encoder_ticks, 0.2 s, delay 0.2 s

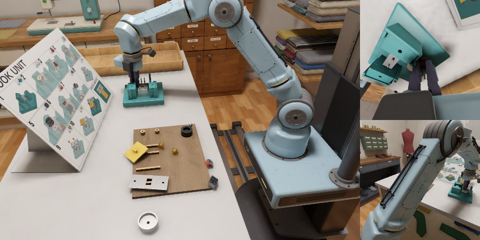R joints 22 34 2 77 -24 81 -96, 598 -204 62, 1 0 -100, 80 -60 1, 11. Torso joints 326. Camera 533 727 542, -8 -81 -59, -99 12 -3
2301,2432,2074,2926,1770,2971,950,11,326

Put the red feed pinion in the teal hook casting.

2302,2438,2076,2943,1779,2943,962,9,326
